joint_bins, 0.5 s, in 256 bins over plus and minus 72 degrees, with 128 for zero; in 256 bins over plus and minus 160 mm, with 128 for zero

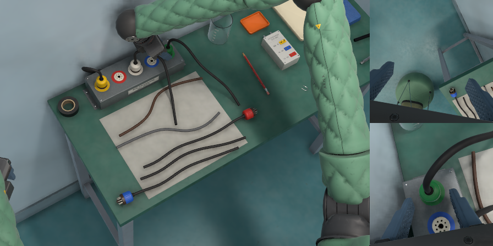R joints -31 135 2 97 114 -82 153, 657 -667 85, -38 -33 -86, -66 76 0, 55. L joints 116 16 -97 70 -67 98 -125, 876 -34 319, 0 0 -100, 0 -100 0, 110. Torso joints 528. Camera 504 235 1424, 2 -45 -89, -97 -22 9

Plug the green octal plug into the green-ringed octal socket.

136 130 138 128 132 112 129 126 128 128 128 128 128 128 128 255 128
